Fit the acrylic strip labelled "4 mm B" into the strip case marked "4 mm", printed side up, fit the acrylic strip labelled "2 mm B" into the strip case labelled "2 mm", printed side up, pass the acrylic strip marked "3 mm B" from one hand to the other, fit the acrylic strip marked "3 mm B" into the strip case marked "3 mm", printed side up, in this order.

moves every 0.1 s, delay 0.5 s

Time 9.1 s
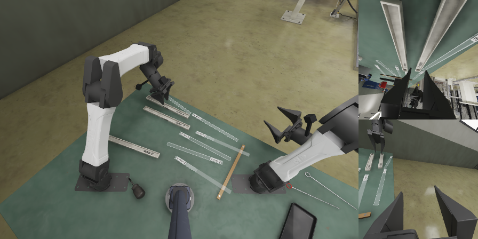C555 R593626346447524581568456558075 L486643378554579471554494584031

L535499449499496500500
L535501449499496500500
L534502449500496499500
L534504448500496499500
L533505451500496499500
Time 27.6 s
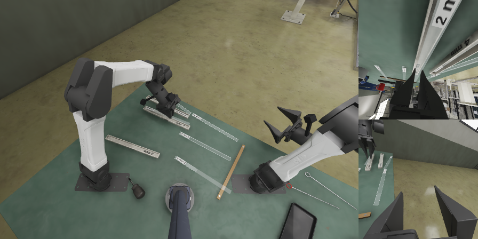C555 R593626346447524581568456558075 L493649361555579474550493586014

L499503501
hold
L500501500
hold
L500501500500501500518
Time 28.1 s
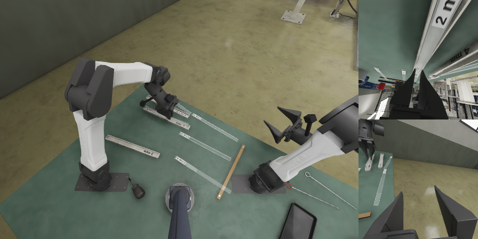C555 R593626346447524581568456558075 L492652361556578474550493586014

hold
L500501500500500500500
hold
L500500500
L500496500
L500491500
L499482499
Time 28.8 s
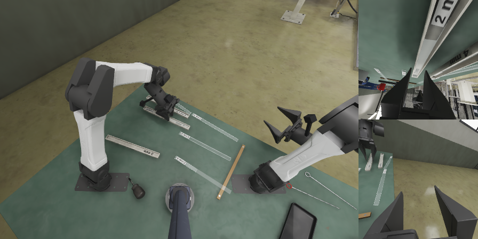C555 R593626346447524581568456558075 L491652361556579473551493586032

L497476498
L497475496
L496478496
L497486498
L499494499
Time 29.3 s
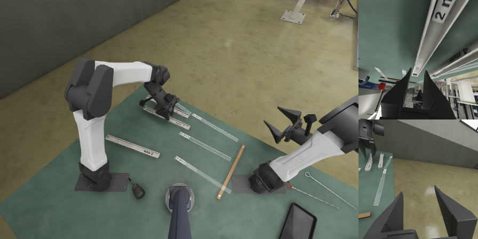C555 R593626346447524581568456558075 L491650361556578473551493586032

hold
hold
R495501502502498497500 L498499499498496501500
R489502505504495494500 L496498497496492502500
R483503508507492490500 L493497495493488504500
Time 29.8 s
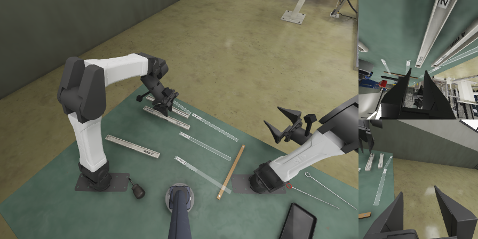C555 R593626346447524581568456558075 L490641360556578473551493586032

R478504509509490487500 L491496493491485505500
R475505510510488485500 L491496493489482506500
R475505511510488485500 L491497492489482506500
R475505511510488485500 L490497492489482506500
R475505511510488485492 L490496492489482506500
R474505511510488485500 L490496492489482506500
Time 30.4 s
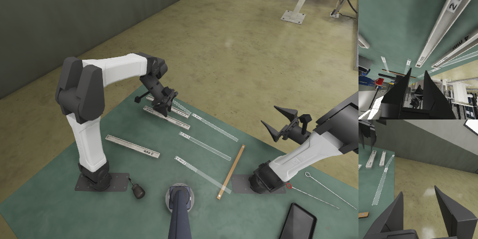C555 R589626348444524579562449560075 L489640359556579474543499590032

R474505510509489485472 L490497492489482506500
R474505510509489485500 L490497492489481506500
R475505511510488485486 L490497492489481506500
R475505511510488485500 L490497492489482506500
R475504511510488485500 L490497493489482505500
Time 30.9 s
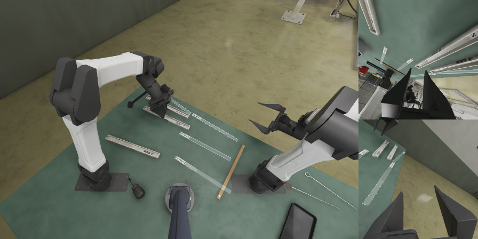C555 R577629353435527571534427559071 L484638355556580476515518597032

R475504511510488485500 L490497493489482505500
R475505511510488484500 L490497492489481505500
R475505510510488484500 L490497492489481505500
R475505510510488485500 L490496492489482505500
R476505510510488485500 L490497493489482505500
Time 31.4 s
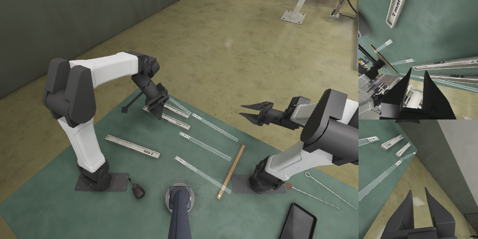C555 R565631358429532562504413550031 L480637351555581478483536592032

R475505511510488485500 L490497493489481505500
R476505511510488484500 L490497493489481505500
R476505510510488485500 L490497493489482505500
R476505510510488485500 L490497493489482505500
R475505510510488485500 L490497492489482504500
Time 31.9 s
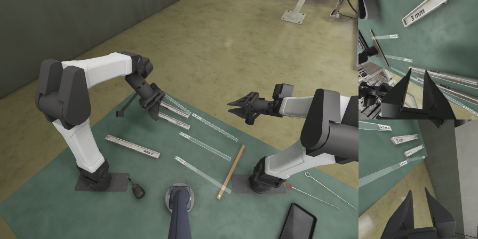C555 R553633363427541554474409533031 L475636348555581480455549575032

R476505510510488485500 L491497492489481504500
R476505510510488485500 L491497492489481504500
R476506510509488485500 L491497493489482504500
R476506510509488485500 L490497493489482504500
R476506510510488484500 L490497492488481504500
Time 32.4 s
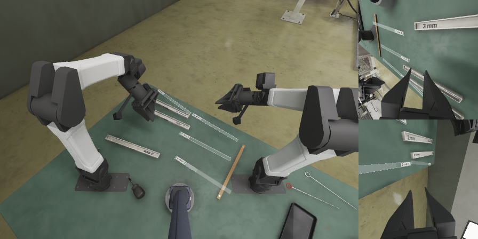C555 R541635368428550547447415510031 L470634344554582482432555548032

R477506510510488484500 L490497492489481504500
R477507510510488485500 L490497493489482504500
R476507510509488485500 L490497493489482504500
R476507510510488485500 L491497492488482504500
R476507511510488485500 L490497492489482504500
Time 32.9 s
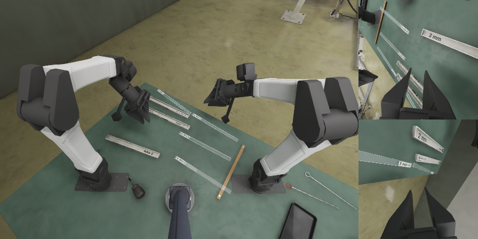C555 R530637373433560543429431485031 L466633341554582483419556515032

R476508511510488485500 L490497492489482504500
R476509511510488485500 L490497492489481504500
R476510511510488484500 L490498492488481504500
R477511510509489485500 L491498492488481503500
R478513510509489485500 L491497492488481503500
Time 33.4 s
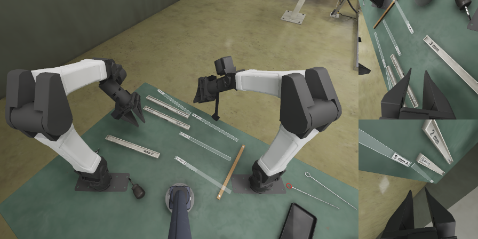C555 R518640378441569541420455460031 L461631337554583484416550479032

R479515509509489486500 L491497492489481503500
R484515508507491489500 L490497492489481504500
R490513505505494493500 L490497493489482503500
R495508502502497496500 L492498494490485503500
L494498495492488502500
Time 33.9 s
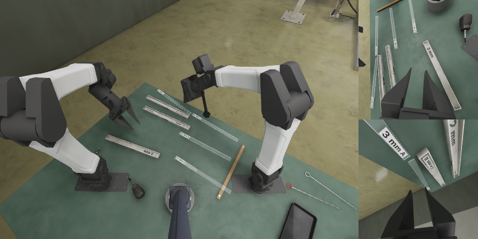C555 R507644383451576542422483440031 L457630333554583484425539447032

hold
L499500498498497501500
L499500499
L499500500
hold
